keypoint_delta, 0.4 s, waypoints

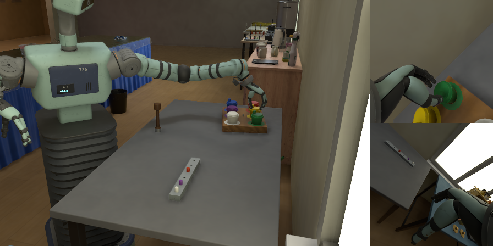R -474 360 841, 0 100 0, 88 0 -47, 81, tips 13 -10 103, 18 89 104, 3 90 105. L 331 459 1444, 0 100 0, -97 0 25, 29, tips 13 -18 105, 20 -60 106, 5 -60 105. Base. Camera 575, 0 35 94, 100 0 0

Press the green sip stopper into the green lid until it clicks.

R500500500t500500500i500500500m500500500 L516508498497500501505500499t500500500i500500500m500500500 B500500500
